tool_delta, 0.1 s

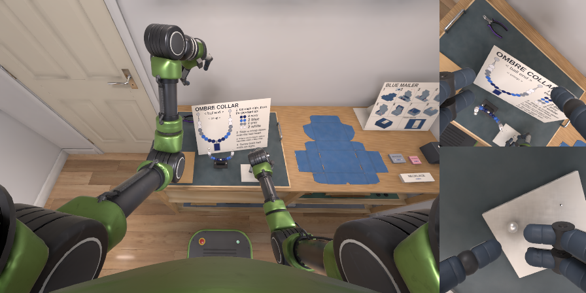R 192 921 404, 0 100 0, -35 0 -94, 19, tips 0 -18 129, 12 18 131, -12 17 131. L -89 441 565, -7 91 41, 82 -18 55, 72, tips 0 45 145, 12 -43 147, -12 -44 146. Base. Camera 1769, 0 87 50, 100 0 0

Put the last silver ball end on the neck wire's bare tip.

R499499521500500500499t500500500i500500500m500501500 L500500500500500500499t500500500i500500500m500500500 B500500500
